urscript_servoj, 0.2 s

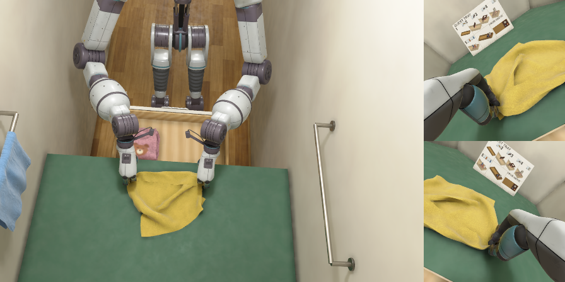R joints 15 25 -20 108 9 -73 31, 616 -211 823, 1 0 -100, 100 -8 1, 0, tips 23 48 154, 32 66 155, 6 63 153. L joints 23 18 -31 103 7 -74 30, 637 80 822, 1 -1 -100, -100 8 -1, 0, tips 18 -46 151, 28 -61 154, 6 -55 152. Torso joints 569. Base. Camera 1246 -87 2385, -45 13 -88, 6 99 11
servoj([0.2661, 0.4371, -0.3522, 1.8874, 0.1504, -1.2775, 0.5435]) # right
rq_move(255) # right
set_thumb([0.023, 0.048, 0.154]) # right
set_index([0.032, 0.066, 0.155]) # right
set_middle([0.006, 0.063, 0.153]) # right
servoj([0.3929, 0.3199, -0.5347, 1.8021, 0.1147, -1.2903, 0.5241]) # left
rq_move(255) # left
set_thumb([0.018, -0.046, 0.151]) # left
set_index([0.028, -0.061, 0.154]) # left
set_middle([0.006, -0.055, 0.152]) # left
set_torso([0.569])
set_base([0.000, 0.000, 0.0000])

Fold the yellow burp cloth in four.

servoj([0.2677, 0.4370, -0.3527, 1.8810, 0.1506, -1.2739, 0.5417]) # right
set_thumb([0.024, 0.076, 0.143]) # right
set_index([0.029, 0.047, 0.147]) # right
set_middle([0.007, 0.056, 0.150]) # right
servoj([0.3949, 0.3187, -0.5353, 1.7993, 0.1133, -1.2890, 0.5238]) # left
set_thumb([0.024, -0.065, 0.144]) # left
set_index([0.029, -0.043, 0.146]) # left
set_middle([0.006, -0.052, 0.150]) # left
